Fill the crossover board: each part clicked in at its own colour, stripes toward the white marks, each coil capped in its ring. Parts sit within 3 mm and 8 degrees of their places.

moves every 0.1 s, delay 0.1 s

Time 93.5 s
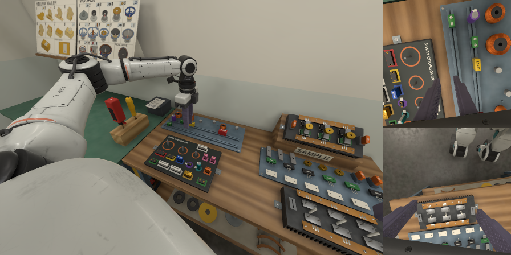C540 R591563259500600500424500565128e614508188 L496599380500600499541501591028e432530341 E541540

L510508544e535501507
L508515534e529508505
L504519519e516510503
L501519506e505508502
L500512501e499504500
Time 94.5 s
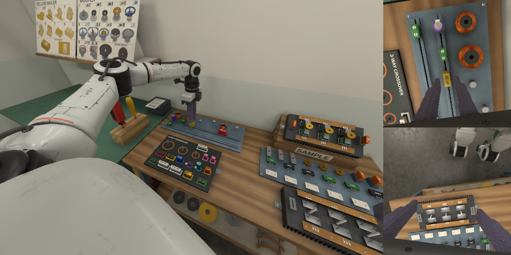C540 R591563259500600500424500565128e614508188 L499608395500600500541500591028e444533343 E541540

L501518500
L500512500
hold
L500502500
L500500500500500500471
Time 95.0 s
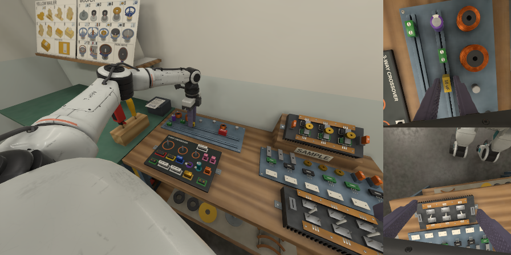C540 R591563259500600500424500565128e613508188 L499615395500600500541500591028e445536344 E541540

hold
hold
hold
hold
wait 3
L500489500
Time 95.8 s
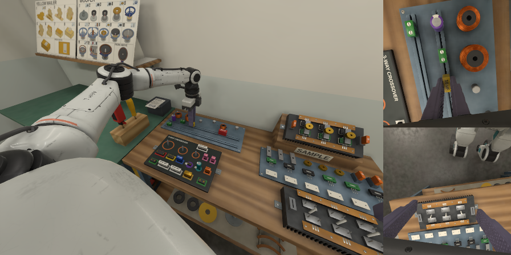C540 R591563259500600500424500565128e614508188 L499614395500600500541500591013e445536344 E541540

L499479497
L492484481
L484495463e462492494
L479500453
L478500449
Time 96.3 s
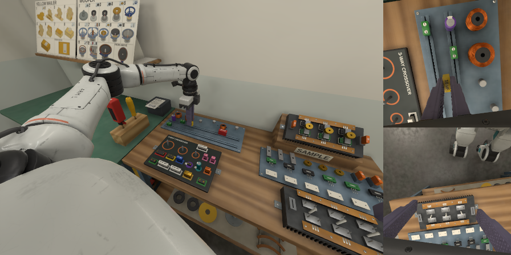C540 R591563259500600500424500565128e613508188 L496609386500600501541499591013e435533342 E541540

L477500448
L477500448
L477501448
L478501449
L480500454
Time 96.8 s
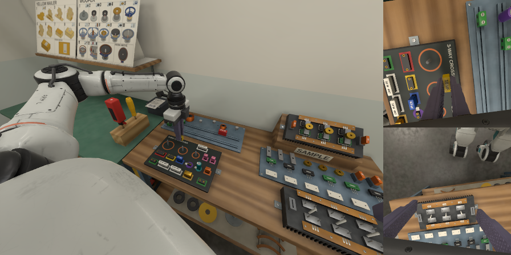C540 R591563259500600500424500565128e614508188 L483609355500600501541499591013e409536331 E541540

L483501460
L488505472
L493507485
L497506494
hold
